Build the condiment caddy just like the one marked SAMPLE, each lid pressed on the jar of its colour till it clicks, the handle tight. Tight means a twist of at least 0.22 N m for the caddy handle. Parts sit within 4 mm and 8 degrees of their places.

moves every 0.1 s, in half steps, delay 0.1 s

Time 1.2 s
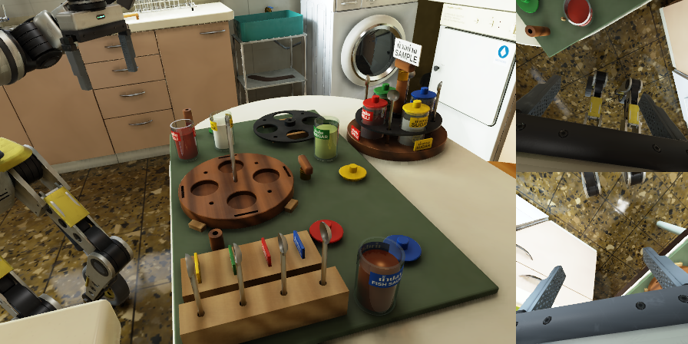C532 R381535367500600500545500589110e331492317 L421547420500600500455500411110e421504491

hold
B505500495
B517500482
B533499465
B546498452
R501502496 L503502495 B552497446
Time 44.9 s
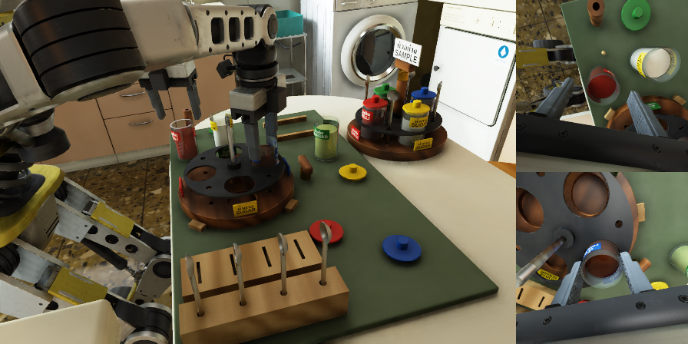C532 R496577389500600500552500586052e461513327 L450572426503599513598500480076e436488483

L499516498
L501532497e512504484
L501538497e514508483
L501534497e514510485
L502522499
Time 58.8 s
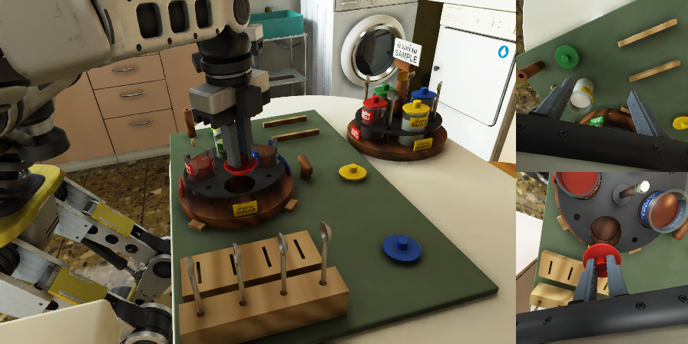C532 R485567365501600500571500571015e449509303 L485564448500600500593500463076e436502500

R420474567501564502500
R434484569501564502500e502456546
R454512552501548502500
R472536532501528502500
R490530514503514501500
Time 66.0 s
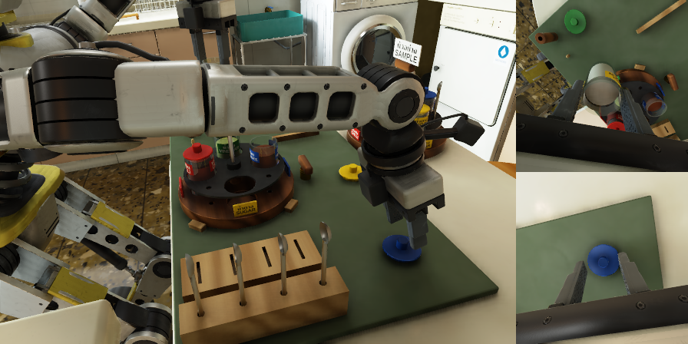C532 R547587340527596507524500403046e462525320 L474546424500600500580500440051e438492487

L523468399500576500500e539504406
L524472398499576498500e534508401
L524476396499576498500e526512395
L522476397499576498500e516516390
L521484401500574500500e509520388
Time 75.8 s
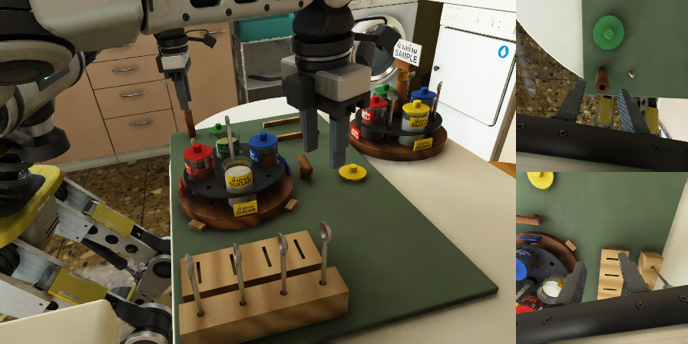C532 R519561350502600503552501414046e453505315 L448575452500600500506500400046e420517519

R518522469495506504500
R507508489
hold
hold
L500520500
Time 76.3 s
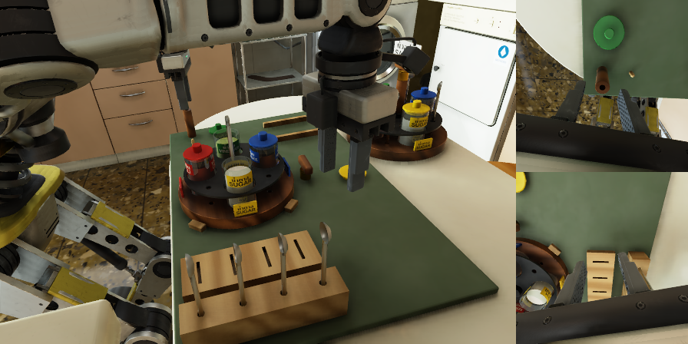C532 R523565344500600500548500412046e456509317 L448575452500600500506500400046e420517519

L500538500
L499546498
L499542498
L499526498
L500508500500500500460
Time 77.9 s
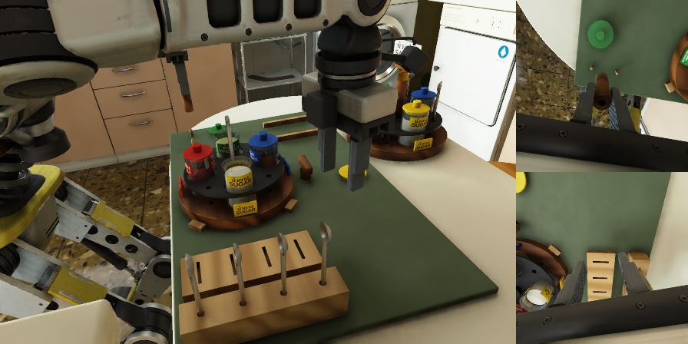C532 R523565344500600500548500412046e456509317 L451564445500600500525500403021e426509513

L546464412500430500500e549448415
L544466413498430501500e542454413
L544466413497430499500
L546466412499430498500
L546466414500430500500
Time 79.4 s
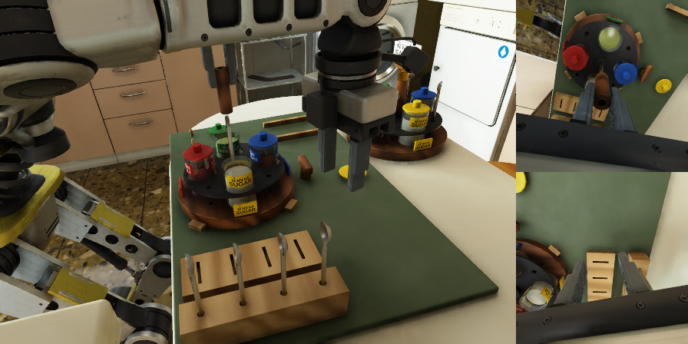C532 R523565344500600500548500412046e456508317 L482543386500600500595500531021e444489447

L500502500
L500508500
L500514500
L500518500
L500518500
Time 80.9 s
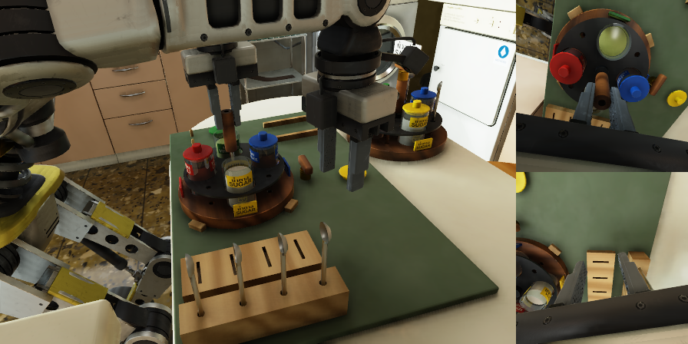C532 R523565344500600500548500412046e456509317 L482563386499600500595500532020e448495448

L500522500
L500506500500500500511
hold
hold
hold
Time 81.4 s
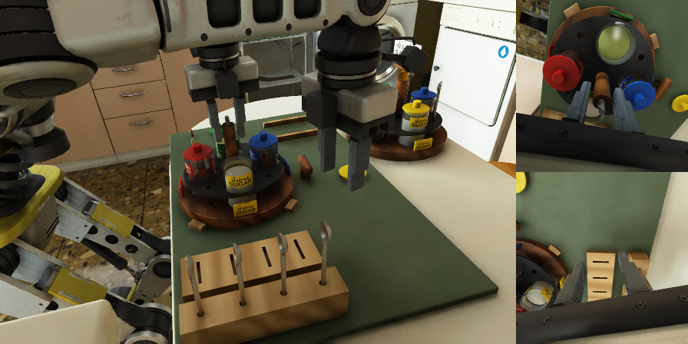C532 R523565344500600500548500412046e456509317 L482567386499600500595500532031e450497448

L500492500
L500458500
R502502506502500499500 L500428506
R513512534503500495500 L492446536
R525526566505500490500 L486486567500500500514
R533536590507500487500 L482520590e486484582
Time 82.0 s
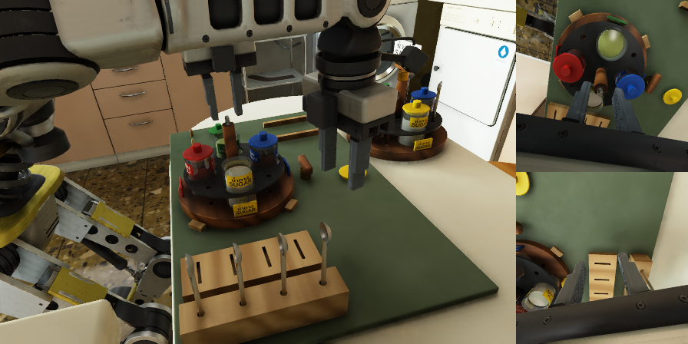C532 R524566347502600501548500412046e457509318 L481557389500600500595500532031e447493452

R536538602508500485500 L480536596e483490587
R538540606508500485500 L479544599
R538540608510500484500 L479546601
R539540605510500484500 L479546601
R538542601507500483500 L479544599
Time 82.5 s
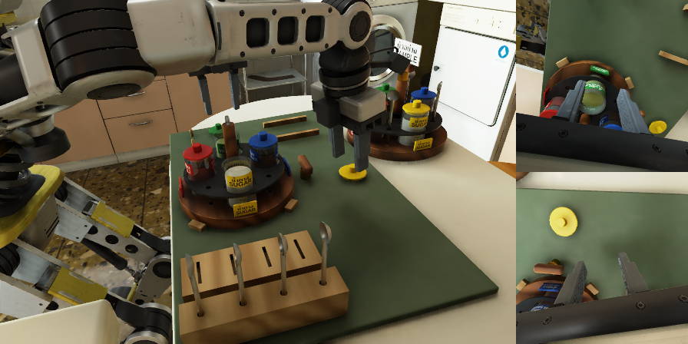C532 R533576374514599508548500413046e463516333 L476566414500600500595500532045e443491476

R531546587506500486500 L479544599e468514577
R524548562505500490500 L479544599e464520578
R514532531 L478544597e467546588
R505512509501500497500 L481546594e468570592
L485550578e471568574
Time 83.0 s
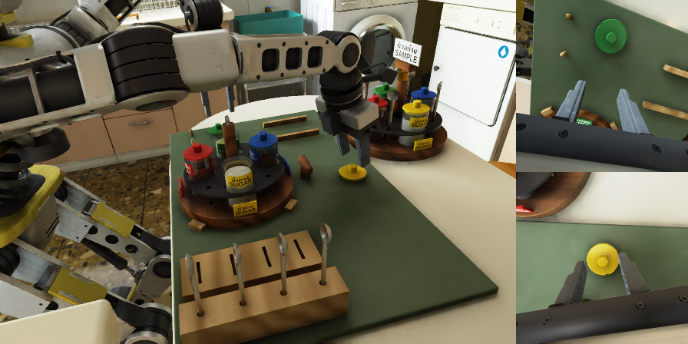C532 R540587393523596513548500413046e466525349 L470578441500600500595500532045e434498499

L488550556e480560550
R500500500 L493532530e489536526
Le497514509
hold
hold
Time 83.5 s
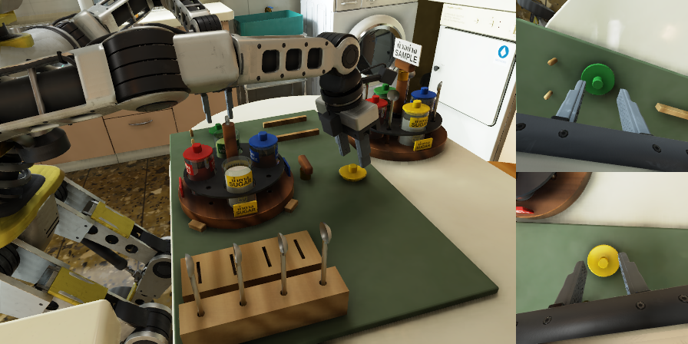C532 R541587393524596513548500413046e466525348 L468588454500600500595500532045e429511511

R500522500
R498542501
R498534501
hold
R500500500 L500500500
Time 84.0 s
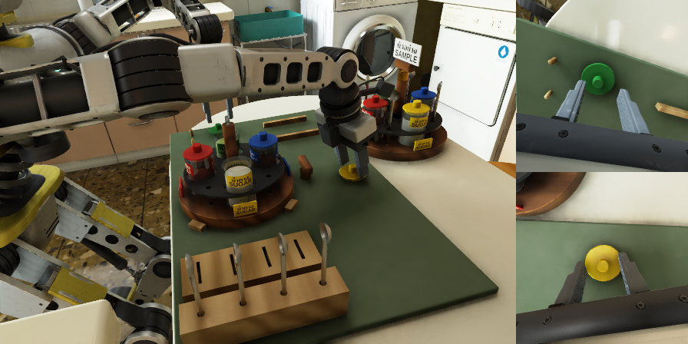C532 R540593393524596513548500413046e467528348 L468587454500600500595500532045e429511511

R500502500500500500460
R500502500500500500460
R500500500500500500469
hold
R500496500
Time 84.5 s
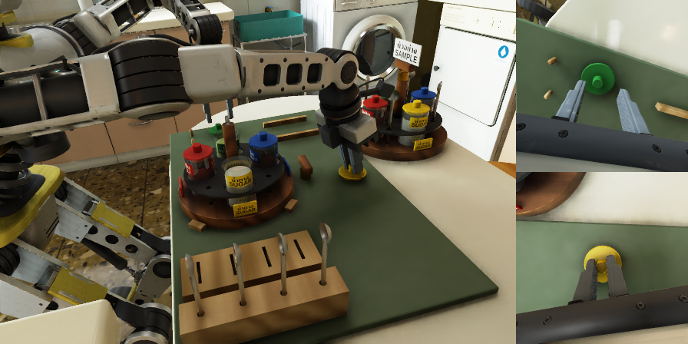C532 R540593393524596513548500413015e467528348 L468587454500600500595500532045e429511511

R500478500
R500456500
R499426498
R492406496e489444493
R467408487500496500500
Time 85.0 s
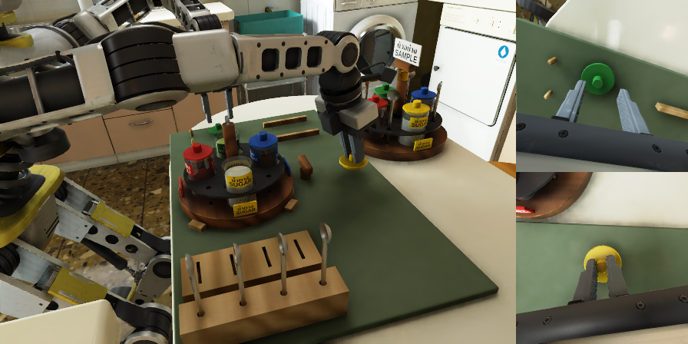C532 R540584393524596513548500413015e466524348 L468588454500600500595500532045e429511511

R438428476500490500500
R415448464501488502500
R404462461501488502500
R399472460501486502500
R397478459501484502500
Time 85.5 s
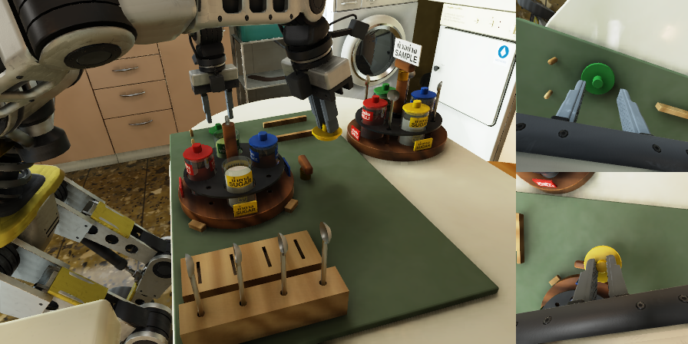C532 R523566386524596515555500417015e459505328 L468588454500600500595500532045e429511511

R397480459501486502500e445468419
R397482459499486503500
R399490460499486503500 L500500500
R409502464501488502500
R435524472501490502500
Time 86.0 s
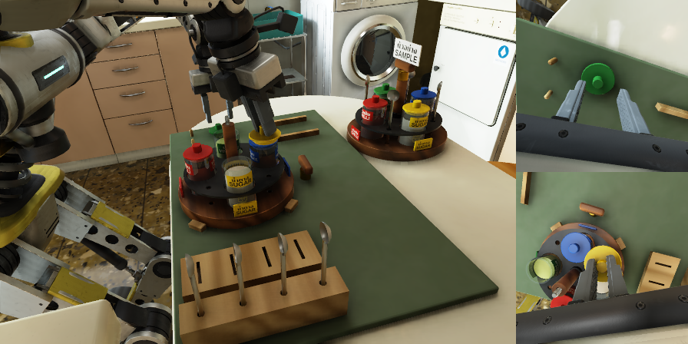C532 R496561375521596518566500425015e444498306 L468588454500600500595500532045e429511511

R462542485
R483534493
R495514497500498500500
hold
hold
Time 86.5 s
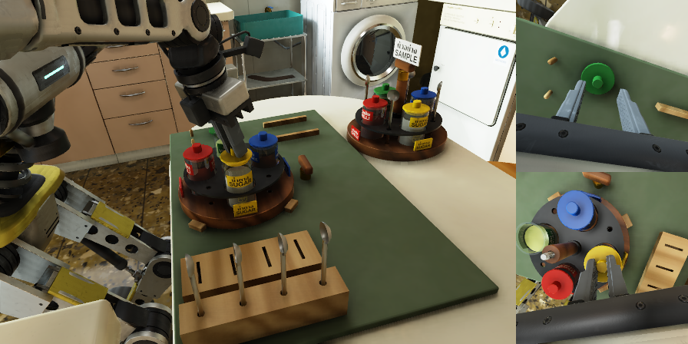C532 R486567371520596519569500428015e440501299 L468588454500600500595500532045e429511511

R500506500
R498512501498500501500
R498516501
R500516500e501498504
R500514500
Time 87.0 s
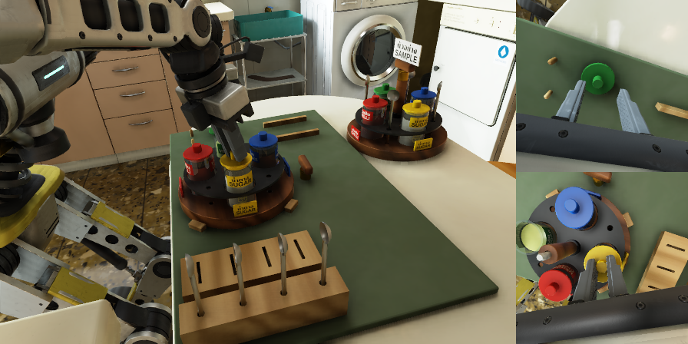C532 R486569371520596519570500428015e441501299 L468588454500600500595500532045e429511511

R500514500
R500520500
R500526500
R499526498
hold
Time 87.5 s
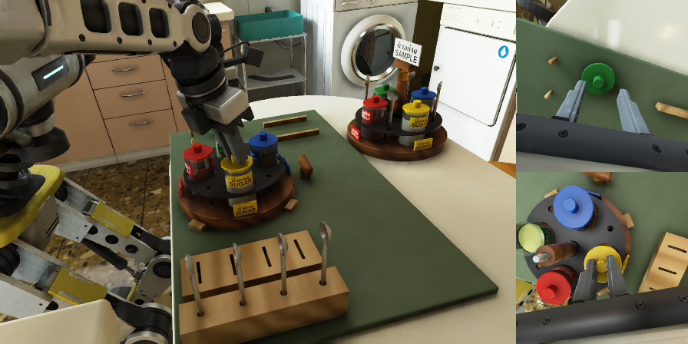C532 R486570371521596519570499428015e441501300 L467587454500600500595500532045e429511511

hold
hold
R499512498 L496524501
R499502498 L490544501
R499500498 L490534501
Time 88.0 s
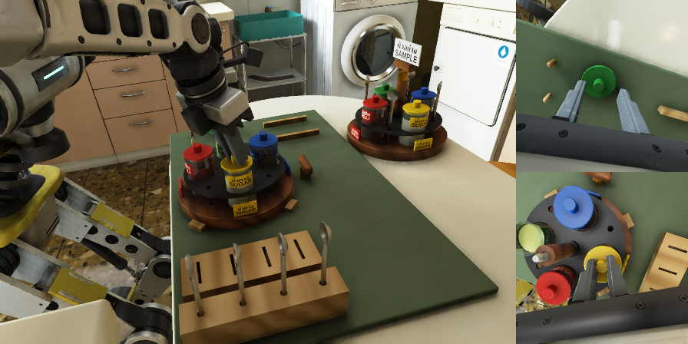C532 R486570371521596519570500428015e441501299 L467591454499600500595500532045e430512511

R500500500498500501511 L496510499499500498460
L500500500500500500460
L500500500500500500463
hold
R499494498 L500498500
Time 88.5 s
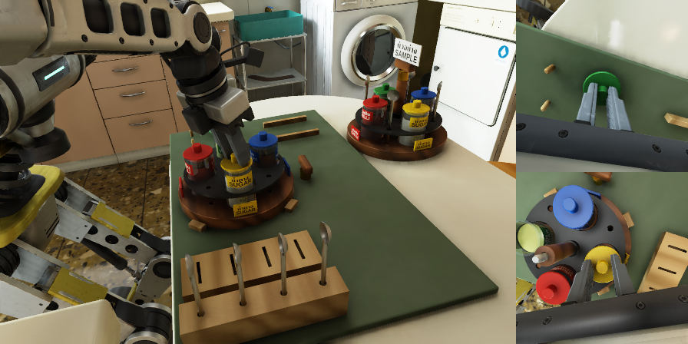C532 R486570371520596519570499428026e441501300 L466594454500600500595500532014e430514512

R500470500 L500480500
R504446499501496502500 L501458497
R527440493495474506500 L505434482
R555448487488448508515 L512420458
R575464485484430509500 L518428429
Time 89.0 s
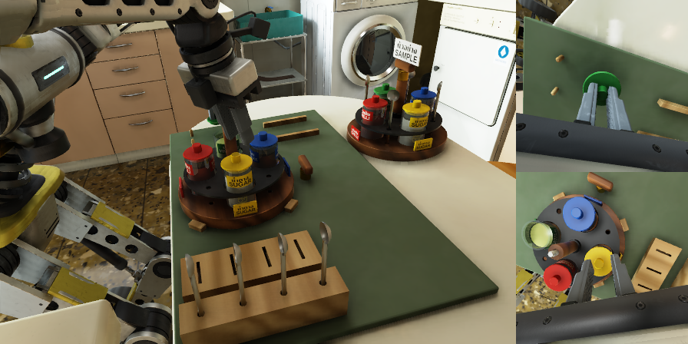C532 R490559370515597518578500438028e440500300 L467583451500600500595500532014e429511511

R583474482482422508500e553508563 L521444407
R586480479479420507500e553508574 L524454396
R585480477480420502500e550512579 L525458394
R576496480481430500500 L525460394
R560510485484446497500 L526460395
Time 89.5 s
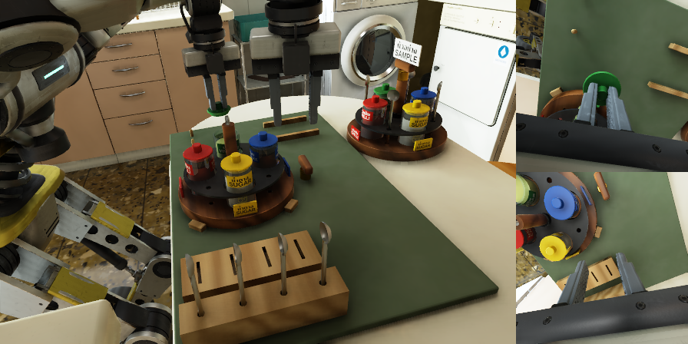C532 R512553365499600506600501505041e453503317 L473568426500600501595500532014e441501492

R534512489491470497500 L524466398
L522478405
L515510428e520502431
R502500499 L510534457
L505530484
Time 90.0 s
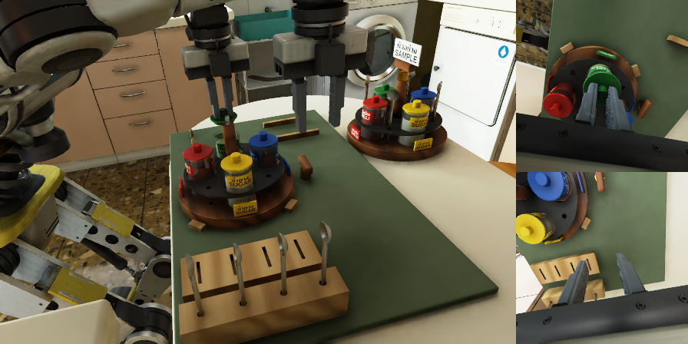C532 R518555363500600500597500523041e458506324 L478565402500600501595500532014e450498468

hold
L500502500
L500500500
hold
L500506500
L499512498
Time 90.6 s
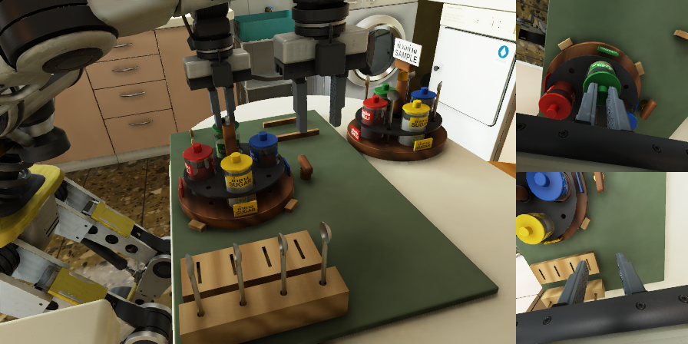C532 R518555363500600500597500523041e458506324 L479567401500600500595500532014e451500466

L499516498
L498516501
L498516501
L500516500
L501520502
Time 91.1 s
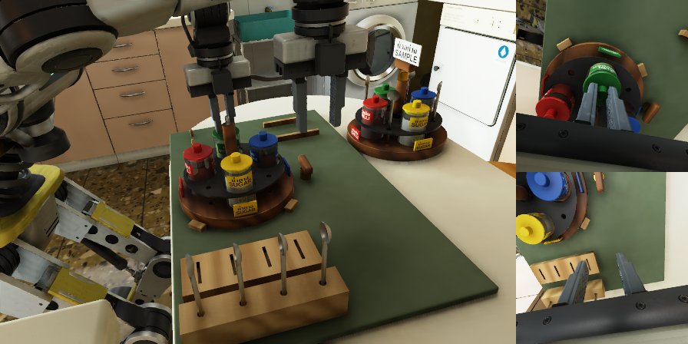C532 R518554363500600500597500523041e458506324 L478570400500600500595500532014e452501466

L501526502
hold
R503502501
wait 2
L501512502
L501502502501502502511
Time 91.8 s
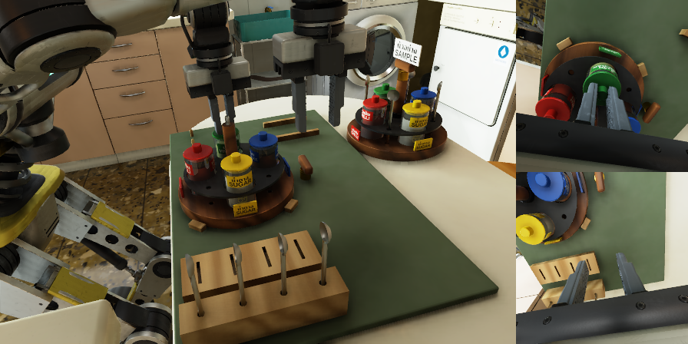C532 R518554364500600500597500523041e458506324 L478571400501600499595500532014e452502466

L501500502
hold
L500498500
L500494500
L500472500
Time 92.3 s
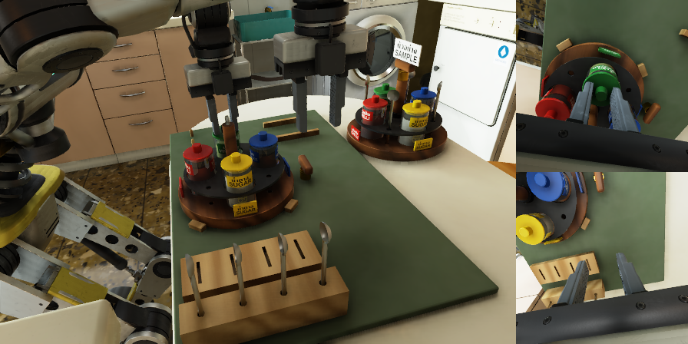C532 R518554364500600500597500523041e458506324 L478571400500600500595500531025e452502466

R499504504500498500490 L500448506
R498524528 L496448539
R498546555500500500500 L491462576502500499534
R497562576 L486482601e463488589
R495570583 L484496610e457498597
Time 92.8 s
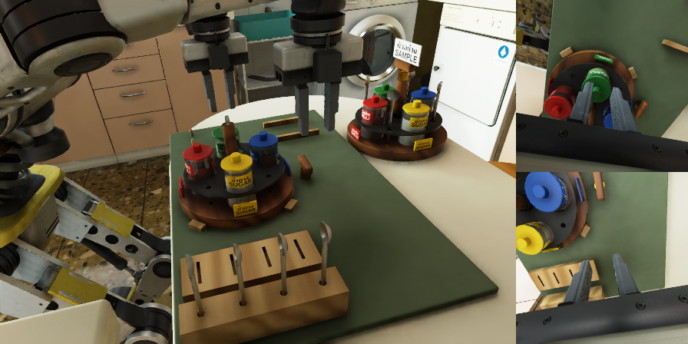C532 R518559369500600500597500524031e459508327 L477561409500600500595500531027e448498474

R495574585 L484502614e453508599
R497574585 L484502616e448516596
R496572568 L484502614e443522591
R496566547 L483506612e440526584
R499540523 L486516595
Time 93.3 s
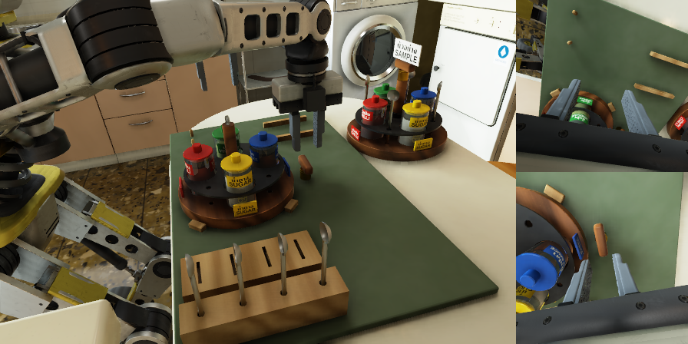C532 R517579391500600500597500524031e464517342 L473560439500600500595500531059e434500500

L489526571
R500500500 L495520537
L500508513
hold
L500500500
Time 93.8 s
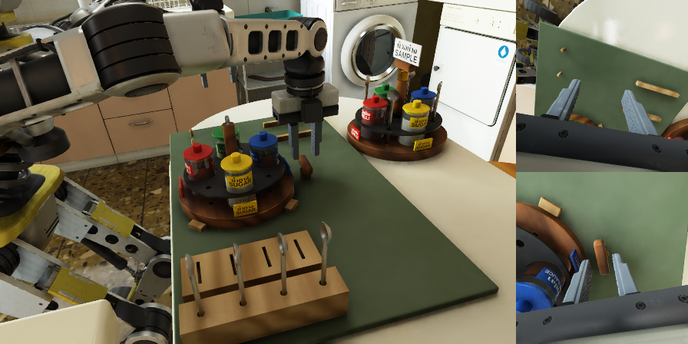C532 R516584394500600500597500524031e465519344 L470564455500600500595500531059e426506512

R500502500
R501514497500502500500
R501528497500506500500
R499534498500508500500
R499532498500506500500
R499520498
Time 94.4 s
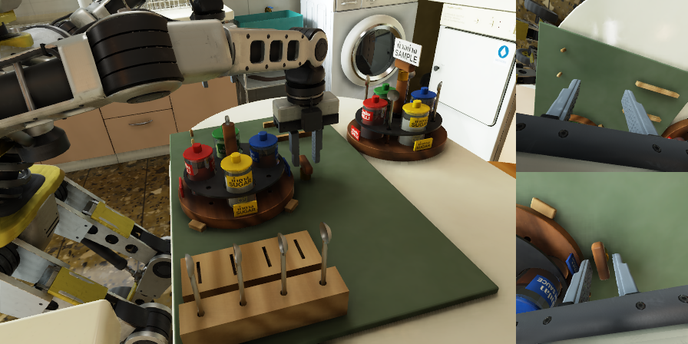C532 R516589394500600500598500520031e466521344 L470564455500600500595500531059e426506511

R500506500500502500470
R500500500
hold
hold
R502496499
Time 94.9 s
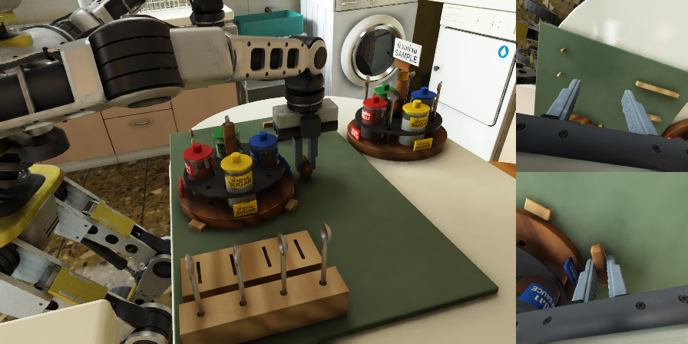C532 R516591394500600500598500519015e466522344 L470564455500600500595500531059e426506511

R502462499
R501422502
R499394503
R496388499500498500500
R480392496500490500500e481442491
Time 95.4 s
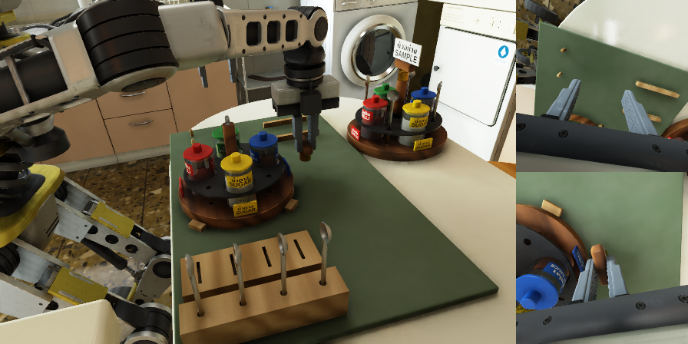C532 R516577394500600500598500518015e464516344 L470564455500600500595500531059e426506511

R459402490500482500500e475438474
R432422484500472500500
R411440478501462502500
R400454475499458503500
R398466476499456503500
